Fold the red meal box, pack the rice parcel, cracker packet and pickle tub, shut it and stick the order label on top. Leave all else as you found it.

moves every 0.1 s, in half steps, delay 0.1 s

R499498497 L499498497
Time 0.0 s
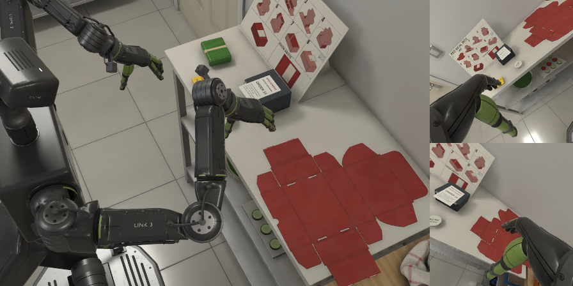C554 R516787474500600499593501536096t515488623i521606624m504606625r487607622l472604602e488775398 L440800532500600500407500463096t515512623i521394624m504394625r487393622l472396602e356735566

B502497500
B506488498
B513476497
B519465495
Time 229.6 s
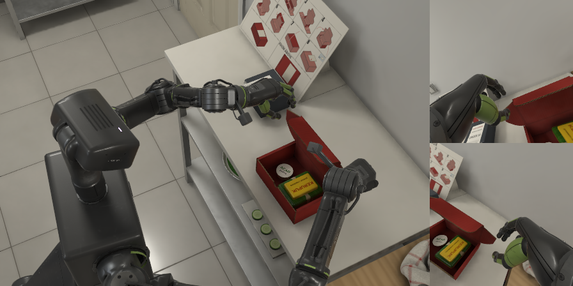C554 R577791435490596524581493558031t515524624i524570625m506570625r490541566l479539560e529766342 L542789493550586506426546451032t515477624i523430626m506429625r490459567l479461559e455806520

R511510526499510504500 L509496538478506528500
R512514524499508502500 L517504533477502530500
R513516522499508502500r500500501 L526514527477498530500
R511518522497508503500 L535534527478492528500
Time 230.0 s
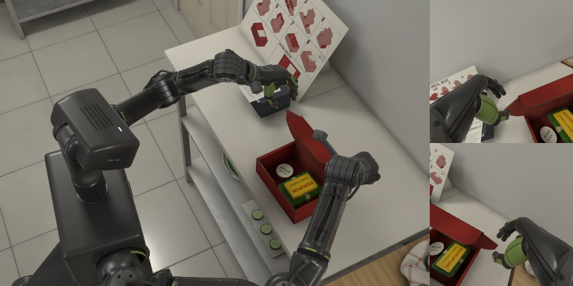C554 R580794441489597523585497552032t515523624i524570625m506570625r490541566l479539559e530766350 L544789501530595487417520448032t515477624i523430626m506429625r490459567l479461559e458800521

R510518519497508503500 L535546525482488525500
R504512510 L522532515490492515500
hold
L497498497
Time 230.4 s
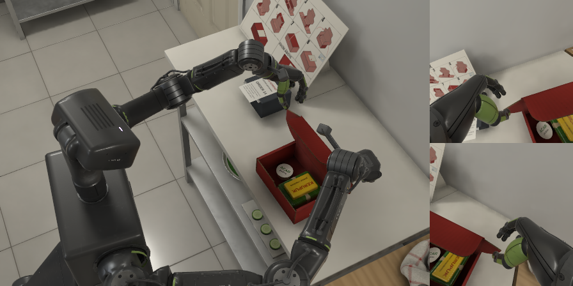C554 R583798445488597522588500548032t515523624i524570625m506570625r490540566l479539559e530766356 L550797505514596475418497443032t515477624i523430626m506429625r490459567l479461559e464798518

hold
hold
hold
L501498498
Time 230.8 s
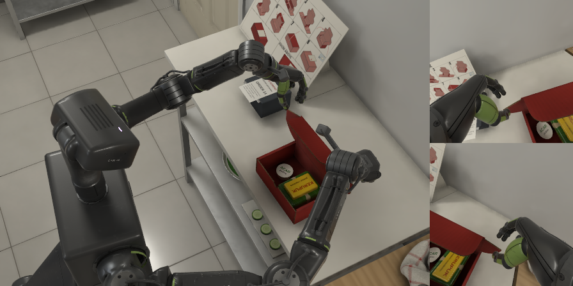C554 R582798445489597522588499548032t515523624i524570625m506570625r490540566l479539559e530766356 L550797505514596476418497442032t515477624i523430626m506429625r490459567l479461559e464798518

L501496496
hold
hold
hold
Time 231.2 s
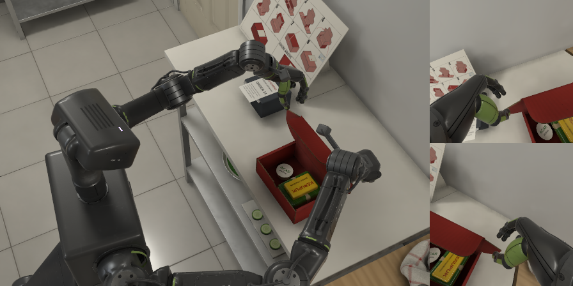C554 R582798445488597522588499548032t515523624i524570625m506570625r490540566l479539559e530766356 L550797505514596476418497442032t515477624i523430626m506429625r490459567l479461559e464798517

R494518504501500498500 L498520493501500498500
R488540508503502497500 L499542487
R486552507 L500552485501498496500
R489546506501500496500e501518496 L500544485e485526500
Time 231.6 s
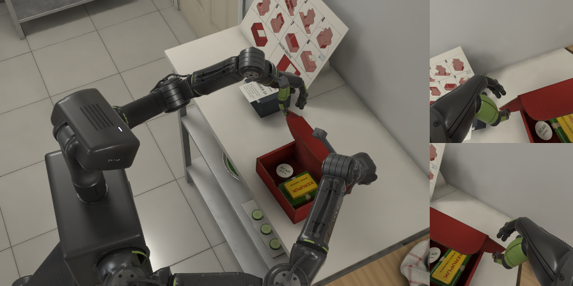C554 R581804446490597524588498547032t515523624i524570625m506570625r490540566l479539559e530769355 L550803503515596476418498442032t515477624i523430626m506429625r490459567l479461559e463801517

R492528503501500498500 L497526490
R496506500
R496498499 L499498497
hold
hold
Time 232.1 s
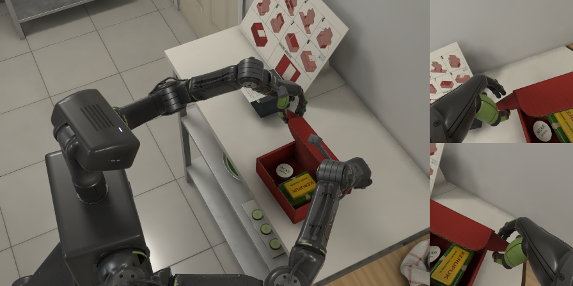C554 R580809447491597524588497547032t515523624i524570625m506570625r490540566l479539559e530771355 L550808502516596477419500441032t515477624i523430626m506429625r490459567l479461559e460804517

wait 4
Rt500504500i500496500m500495500 Lt500496500i500506500m500505500
hold
Rt500504500i500496500m500495500 Lt500496501i500506500m500505500
Rt500504500i500496500m500495500 Lt500496501i500506500m500505500
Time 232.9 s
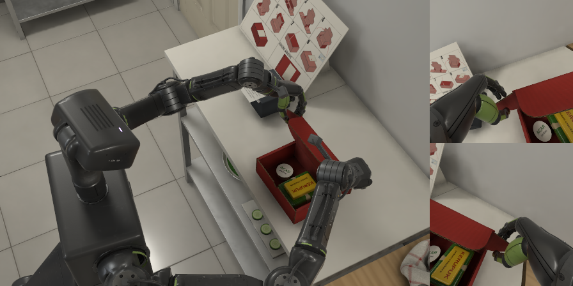C554 R580809447491597524588497547025t515527624i524567625m506566625r490540566l479539559e530771355 L551808502516596477419500441024t515474624i523435626m506434625r490459567l479461559e461804517

Ri500496500m500495500 Lt500496500i500506500m500505500
Rt500503500i500496500m500495500 Lt500494500i500507500m500505500
Rt500503500i500496500m500494500 Lt500494500i500507500m500505500
Rt499504500i500496500m500494500 Lt500495500i500507500m500505500
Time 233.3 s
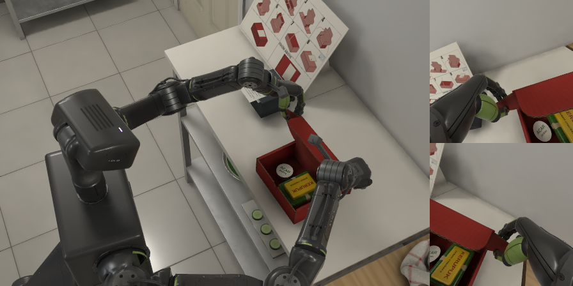C554 R580809447491597524588497547016t516530624i524562625m506561626r490540566l479539559e530771355 L551808502516596477419500441013t515468625i524442626m506439626r490459567l479461559e461804517

Ri500496500m500500499 Lt500494500i500506500m500506500
Rt500504500i500495500 L496496499t500494499i500504499m500506499
Rt500504500i500495500 Lt500499499m500506499
Rt500504500i499500500 Lt500495498i499504498m500501499r500500499
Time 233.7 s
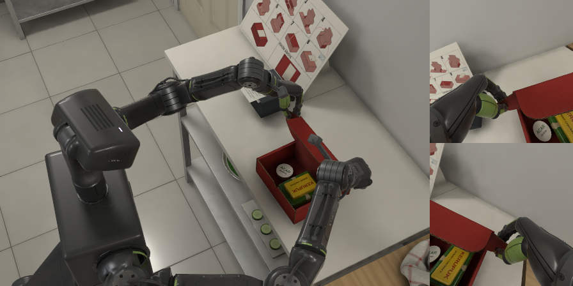C554 R580809447491597524588497547009t515535624i524558626m506559625r490540566l479539559e530771355 L550808502516596477419500441001t515463625i524448626m506446625r490459567l479461559e460804517

Rt500504500 Lt501488496i498507498m500502498r500500497l500499499
Rt500504500 Lt502481494i498509497m500504497l501500497
Rt500504500i500501500 Lt502482494m499506497r500500497l501499497
Rt500504500 Li497510496r500500497
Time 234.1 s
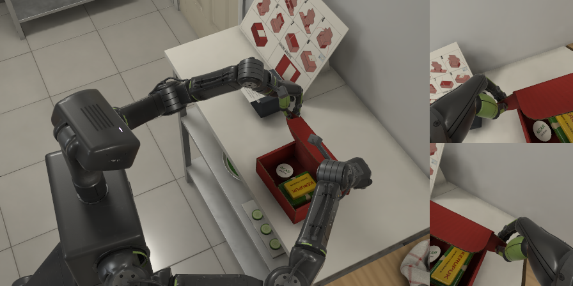C554 R580809447491597524588497547005t515539624i523558626m507560625r490540566l479539559e530771355 L550808502516596477419500441000t515462624i524449626m506447624r490459564l479461558e460804517

Rt500501499i500498499m500499500 Lm499507497r500500497l501499498
Rt501507498i500494499m500496499r500500498l500500499 Lr500500497l500500498
Rt501513495i499491498m499493498r500500497l501500497 Lr500500497l500500498
Rt501515494i498490497m499493497
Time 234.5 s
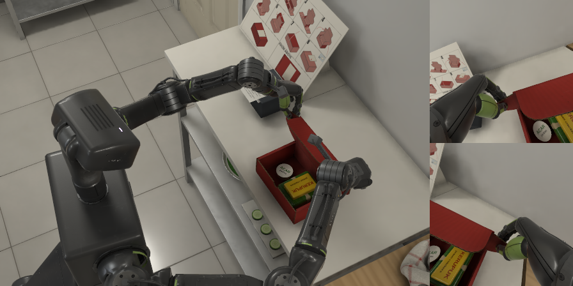C554 R580809447491597524588497547000t515543624i524557626m507558624r490540565l479539559e530771355 L550808502516596477419500441000t515462624i524449626m506448625r490460561l479460554e460804517

Rr500500497l501501497 Lm500506497r500499497l500499498
Rt501514494i498490496m500494497r500500497l501500498
R497498497501508503500l500500498 L497498497497492501500
R493498495502522507500r499500497l500500498 L495498496492478503500r500499498l500499499
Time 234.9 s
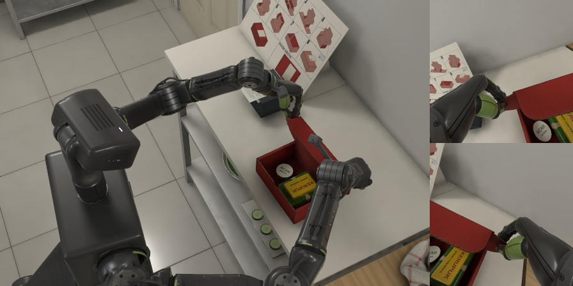C554 R580809447491597524588497547000t515543623i523556626m506557624r491540562l479539555e530771355 L550808502516596477419499441000t515462624i524449626m506448625r490459558l478459552e460804517

R491498494502532512500 L494498493488468504500
R491498494501534513500r500500497l500501498 L494498493486466503500
R491498496503534514500 L492498493486466503500
R491498496504536512500 L492498493487466501500
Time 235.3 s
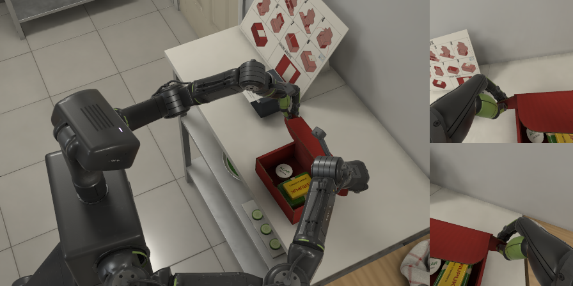C554 R579809447488595528597505525000t514543623i523555625m506558624r490540559l479540553e530770356 L550808501520594472435491424000t514462624i523450626m506447625r490458556l478459551e463805515

R488498497504536510500t503515494i499493497m499493497r500501498l500501499 L493498491486466499500
R486498497506534511500 L492498488484466496500
R486498499508532512500 L493498486485468490500
R486500499512532509500t505515494m500491497r499501499l500501499e500500504 L493498486485472483500i498508497m499509496r500499499l500500499
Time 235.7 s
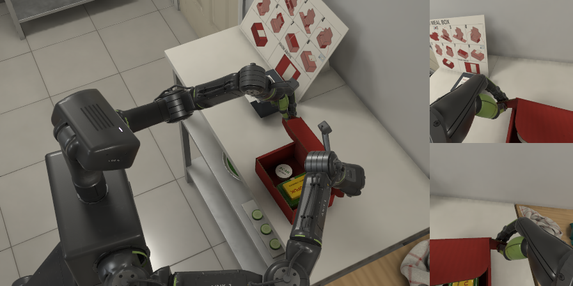C554 R577809446488593534599512502000t513543623i523554625m506559624r490541557l478541552e530770357 L549808500527591469454484413000t513462624i523451625m507446625r490458556l478459551e465807512

R485500500517532507500e501502498 L493498486486474481500
R484500502522530504500e501510492 L491498484487472480500t506483494
R484502502525528503500r500502499e500516483 L493500480487472478500
R481502503525526501500 L494500478487472478500
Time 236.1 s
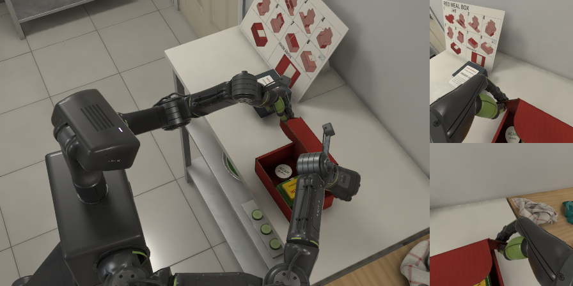C554 R575809446495587549596518477000t513544623i524554625m507559625r490542556l478542551e530770356 L547808498548582469474479406000t512461624i523451625m506446625r490457555l478459550e463813510

R481502505526528500500 L494500476491472479500
R478504506525528497500 L493502476493470480500e501526481
R478504506523530496500t506514494 L493502476495470479500
R476504507519530495500 L493502474499472476500
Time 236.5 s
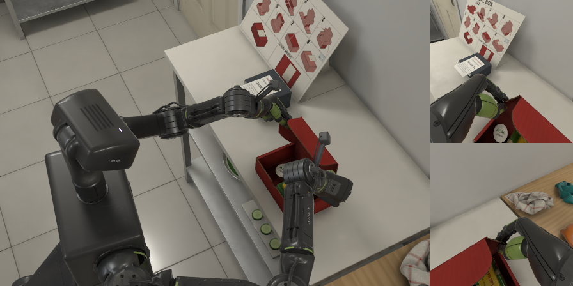C554 R573809447509577563589522460000t514544623i524555625m507558624r490543555l478542551e530774352 L546809495566572478494476403000t514462624i524450626m506448624r490457555l478459550e461819506

R475506509518530492500 L494504472501474475500t506483493i497510496m499506497
R475506509520528488500e500516517 L495506470502474473500
R474508511521526485500 L495508470503476471500
R473508513522524483500e496544526 L492510471503480471500
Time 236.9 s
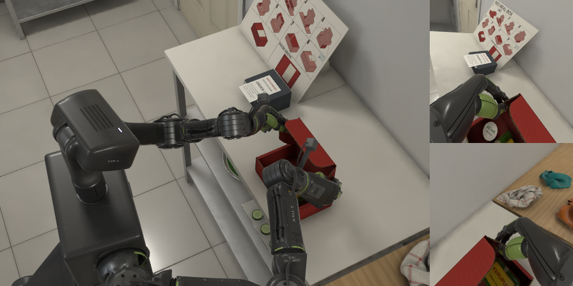C554 R569810448530567569579523444000t515543623i524556625m507557624r490543555l478542551e530778354 L545810491581558495511477403000t516462624i523448626m505447623r490457555l478459550e460825500

R473510515522522483500i498490497m499493498e492568527 L488514471506488468500t503483494i497513495m500506498
R471510514524520482500e485582526 L484518474511496466500
R470514510524514477500e481582516 L480524475516504465500t500483494
R468518505524504473500e479576498 L477528476520510467500
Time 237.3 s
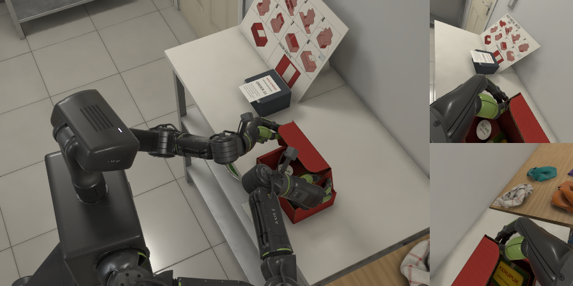C554 R566812448548553570572522434000t516543623i524558626m506559625r490543555l478542551e529790358 L543812489591541507516480403000t518462624i523447627m506446624r490457555l478459550e454832497

R468522500521496468500e474576483 L477532478521512469500
R468524498518492466500e469580475 L478534479520514471500
R472526495516488465500t503514495i497488495m499491496e462580470 L483528483517514479500e442514511
R473528492514486465500e457576461 L493518484509510488500t499484494i498514495
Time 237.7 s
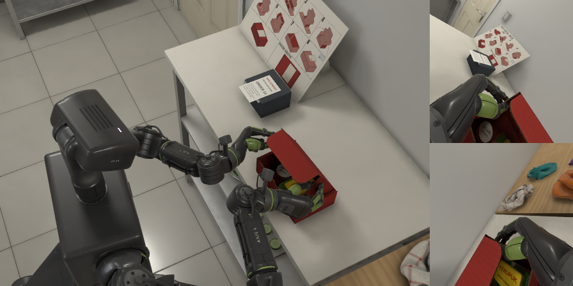C554 R561817446560527575575513435000t516543623i524558626m506559625r490543555l478542551e523807355 L538818487598516507508493401000t517462624i523447627m506446624r490457555l478459550e440837501

R479522494511488472500e465554469
R485514500505490487500e483526484 L504500489
hold
hold
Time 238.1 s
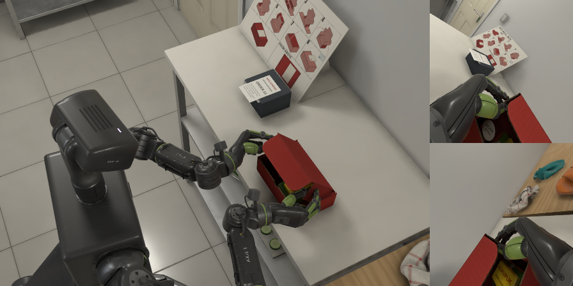C554 R559819444560513579579504439001t517543624i524559626m506560625r490543555l478542551e517818349 L537819486599513506507495400000t516462624i526448626m506446625r490457555l478459550e436838501

hold
Rt500507498i499493498m500495499 L503496493
R491504507t500499500i500499500m500499500e489512500 L502498494502504501500
R491504505t500498500i500502500m500502500e486518499 L504498495
R494504504498496499500t500496500i499503500m500504500e487518499 L504498495502502501500
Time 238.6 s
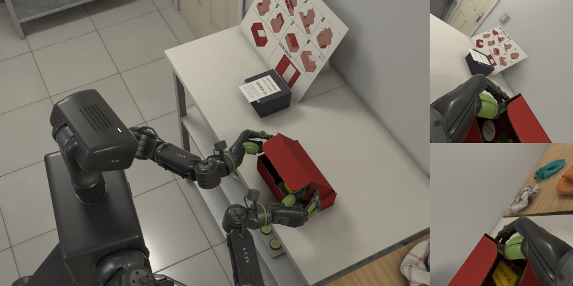C554 R558820444560513579579505439004t517542624i524561627m506561626r490543555l478542551e516819349 L537819486599513506507495400000t516462624i526448626m506446625r490457555l478459550e436838502

R497502501498498499500t499486500i500508499m500510499r500499502l500499501e489516500 L501498496
Rt498474500i499519498m500520499r500496504l501497503e489514500 L501498498
Rt498474500i500521497m500528498r500499505l500499504 L501496498502502501500t499483494i495513495m500505498
R498498495498500499500t499482500i499515499m500515500r500499503l500499503e489514500 L499496502502500501500
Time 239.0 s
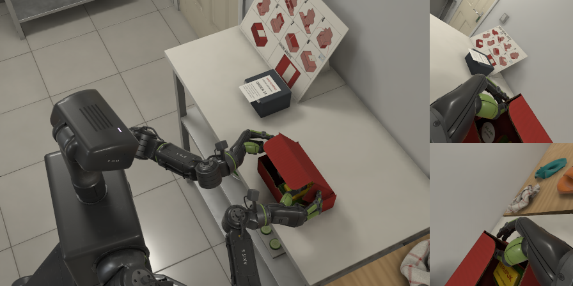C554 R558820445559513580580504440036t516524624i524575626m506576625r490541558l478540553e514822349 L538819486599513506506495400000t516463625i526449626m506448624r490457555l478459550e436838502

R498498493498502499500i500504500m500501500r500500506l501499506e486516499
R497498492t500497500i500498501m500494501e486516499 L497498503502498501500
R482494480r500500505e475526486
R470492462500498500500r500500502e461536467
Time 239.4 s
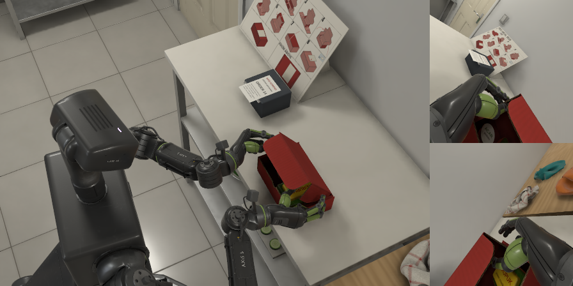C554 R558820443560514579579503439056t515512624i524583625m506583625r490540565l479539559e511825348 L538819487599514507508496400000t516463625i526450626m506449624r490457555l478459550e436838502

R484490442499494504500e462526440 Lm500502499
R508488430496486505500e469506417
R524486428491476505500e484478399
R528484436486470507500
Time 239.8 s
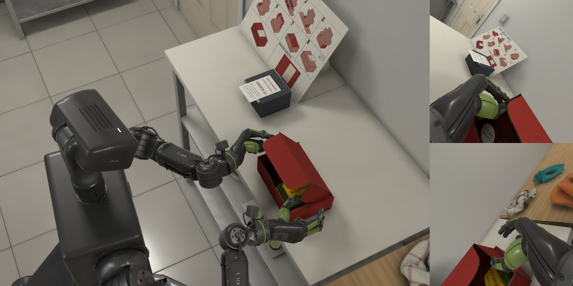C554 R556818430553518583584504445056t515511624i524582625m506583625r490540566l479539559e503830336 L538819487599514507508496400000t516463625i526450626m506449624r490457555l478459550e436838501

R521478457483470510500
R512472481478474511500
R504464500475476509500
R503458508472478510500
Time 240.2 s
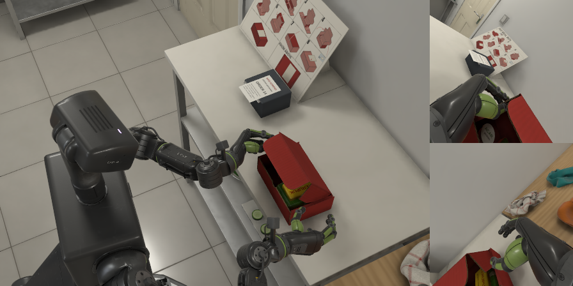C554 R560815423535531588592505462056t515511624i524582625m506583625r490540566l479539559e506817319 L538819487599514507508496400000t516463625i526450626m506448624r490457555l478459550e436838502

R504456512472480510500
R502454516470482510500e545432518
R500452517468484509500
R499454519467484508500
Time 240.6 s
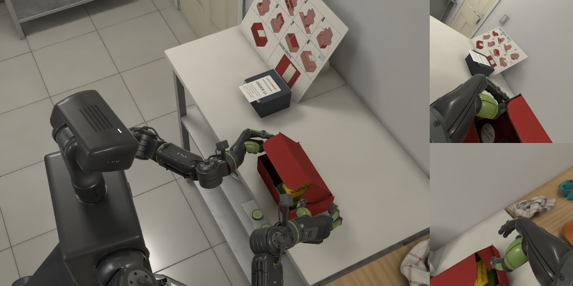C554 R560805426517553583597505476056t515511624i524582625m506583625r490540566l479539559e516803320 L538819487599514507508496400000t516463625i526450626m506448624r490457555l478459550e436838502

R498460521467484508500
R497464523469482507500
R497470525470482505500
R494478526469480503500 Lt500481493i494512495
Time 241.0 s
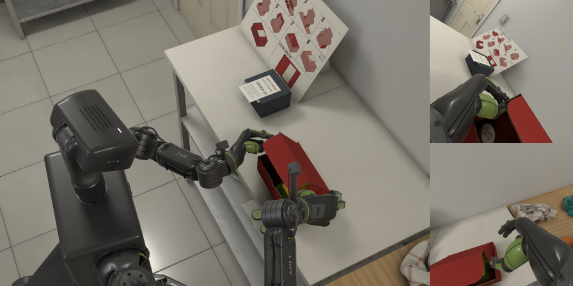C554 R560798430504572569599507487056t515511624i524582625m506583625r490540566l479539559e524791328 L538819487599514507508496400000t516463625i526450626m506448624r490457555l478459550e436838501

R493484528471478497500
R491488529474476494500
R490490530475476492500
R489490532476476490500
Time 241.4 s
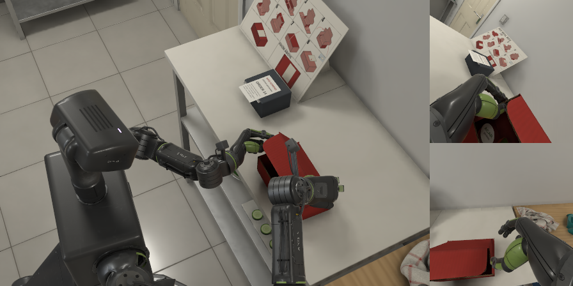C554 R559796435496584554600504501056t515511624i524582625m506583625r490540566l479539559e528783338 L538819487599513507508496400000t515463625i522449626m506448624r490457555l478459550e436838501

R486490535478474491500e509468542
R486490535478474489500
R485492537478474489500
R483496538478474491500
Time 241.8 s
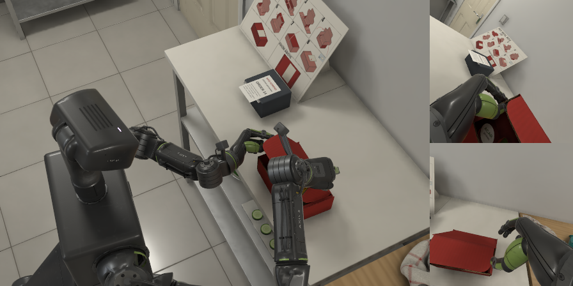C554 R556794443493593535597498523056t515511624i524582625m506583625r490540566l479539559e530777347 L538819487599513507508496400000t515463625i521449626m506448624r490457555l478459550e436837501

R482494540478474491500
R481496542475474492500
R478498545474478496500
R477502547473480498500e492466570 Lt501482493i499512495m500502499
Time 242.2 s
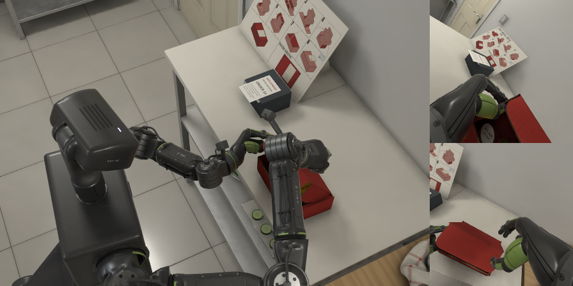C554 R552794451493599516591500542056t515511624i524582625m506583625r490540566l479539559e530772359 L538819487599513507508496400000t515463625i521449626m506448624r490457555l478459550e436837501

R476512549470482499500e486462574
R476522549470484501500e481472581
R479532543475486503500
R482544534481488503500
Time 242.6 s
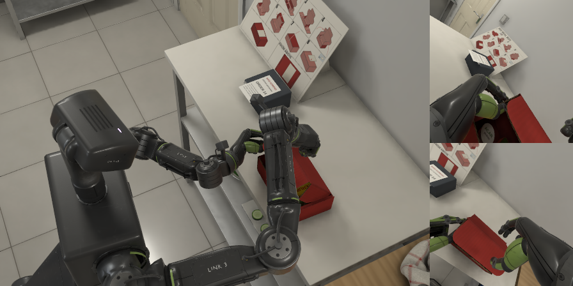C554 R547798461492599492585511552056t515511624i524582625m506583625r490540566l479539559e527765375 L538819487599514507508496400000t515462624i524449626m507448624r490457555l478459550e436838501

R489548517488494502500
R495540502
R500522496
hold
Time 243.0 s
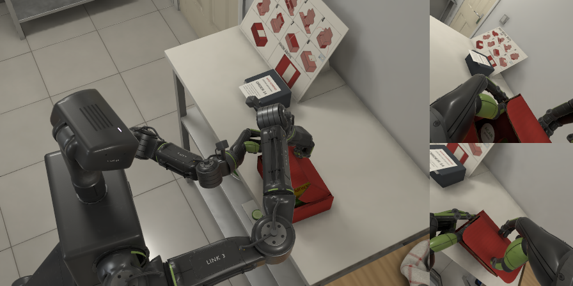C554 R546807464491598485582516555056t515511624i524583625m506583625r490540566l479539559e525768383 L537819487599514507508496400000t515462624i524449626m507448624r490457555l478459550e436838501

hold
Ri500499500
Rt500503500m500496500 Lt500486495i498509496
R493500495501504498500t500508500i500496500r500500499 Lt500495499i499503499m500501500
R490500494501508498500r500500498l500501498 Lt500501500i500499500m500499500
R488498491501508498500t500506499i500495500m500497499 Lt500503500i500497500m500496500
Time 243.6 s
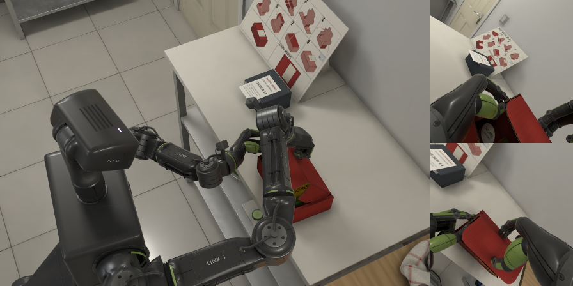C554 R545808464492599486583514554053t515514624i524583625m506581625r490540566l479539559e526768382 L537819487599514507508496400000t515463625i524449626m507448624r490457555l478459550e436838501

R487498490501508498500r500500498 Lt500504499i500495500m500494500
Rt500504500i500493500m500496500r500500498l500500498 Lt500512499i500487499m500487501r500502504l501501503
Rt500504500m500497500r500501498 L494496498500502500500t500513499i500486500m500488501r500501504l500501503
Rt500504500m500497500r500501498l500501498 L474494496500512500500t500508500i500489500r500502507l501502506
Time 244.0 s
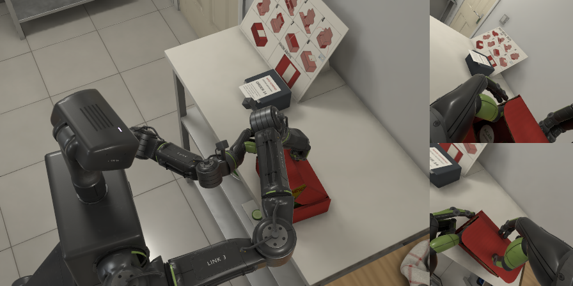C554 R544808464493599487586513549045t515519624i524581625m506578625r490541563l479540557e526768381 L537819487599514507508496400012t515469624i524444626m507441624r490458556l478459551e436838502

Rt500505500i499494500m500497500r500501497l500501498 L453492499500522500500t500500501r500501504l500501503e436490537
Rt500503500 L452490518499528502500t500496500e415478550
Rt500501500i500496500 L459486538500532506500r500500502l500500502e408458565
L465484555502532512500e409436572
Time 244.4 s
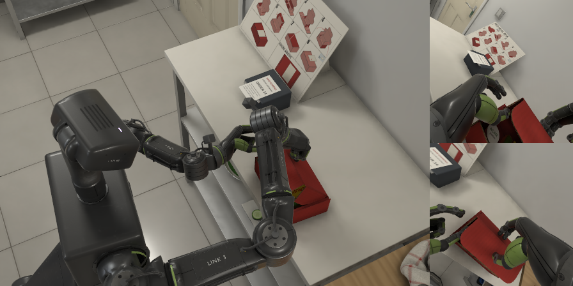C554 R543808463493599487586513549039t515522624i524578626m506575625r490542560l478541555e526768381 L530818488599514493494496400030t515477625i524433626m507433625r490460562l478461556e424835509

Rt500499500r500500501l501500501 L469482563504532517500t500499500r500500502e415416574
Rt500499500r500499502 L471480568509524521500r500500502l501500502
Rt500498500m500501500r500499503l501499502 L470480570516516526500r500500502
Rl500499502 L472480566520510525500
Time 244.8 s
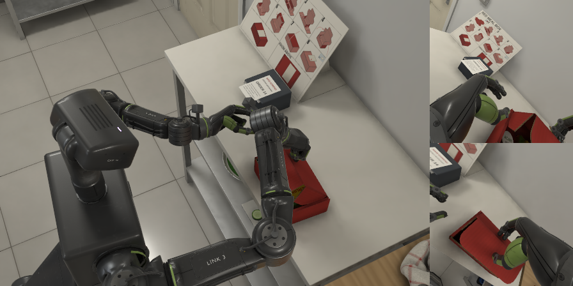C554 R544808464493599486586513549039t515521624i524577626m506574625r490541561l479540555e526768381 L523816502593526473473496404026t515474624i524433626m507433625r490460564l478461558e406817525

Ri500499499r500500502 L475482563525508525500
Rl500500501 L479484558527510524500
Ri500499500l500500501 L481484553528510522500
Rr500500501 L483488547529508520500
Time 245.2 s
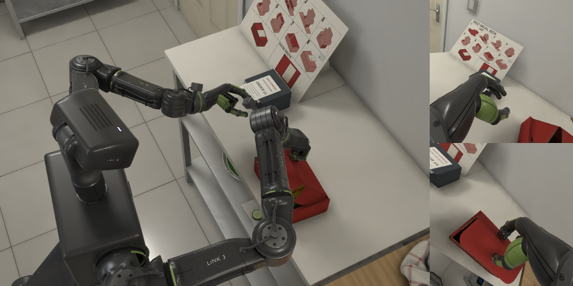C554 R544808463493599486586513549041t515520624i524577625m506575625r490541563l479539557e526768381 L517813516583548472465507407026t515474624i524433626m507433625r490460566l479461559e398791535

L487488544530508516500
Rt500499500 L489488539530510516500
Rl501500501 L490490535530510516500
L494490532531510514500
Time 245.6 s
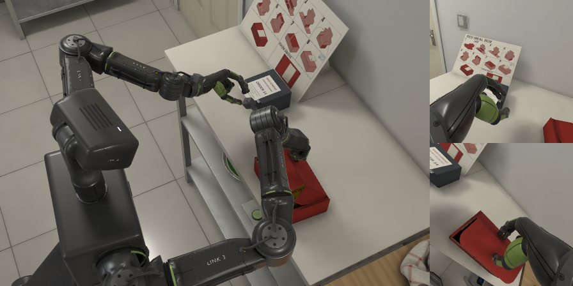C554 R543808463493599486586513549041t515520624i524577626m506575625r490541564l478539558e526768381 L514811527574564479456522413026t515474624i524433626m507433625r490460566l479461559e395775536

Rr500500501 L495490528531510514500
L497492525531510514500
L498492521532512513500
L499492519532512513500
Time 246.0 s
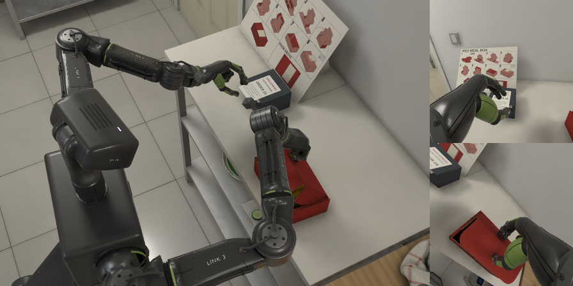C554 R544808463493599486586513549042t515519624i524577626m506575625r490541565l479539559e526768381 L513810534565576490447535423026t515474624i524433626m507433625r490460566l479461559e394770536

L500492515532510513500
L501496513532510513500
L504496512532512513500
L504494510532512513500
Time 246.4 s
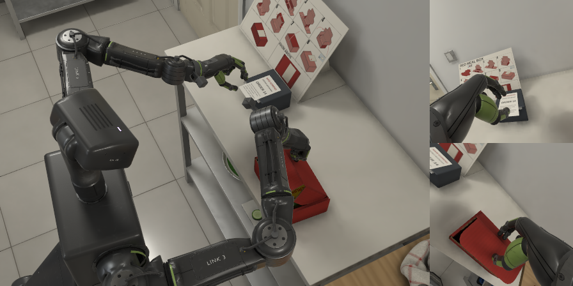C554 R544808463493599486586513549042t515519624i524577626m506575625r490541565l479539559e526768381 L512810539556583503436546438026t515474624i524433626m507433625r490460566l479461559e395771536

L505494509532510511500
L507494505532510511500
L507496503530510510500
L504498500519508507500
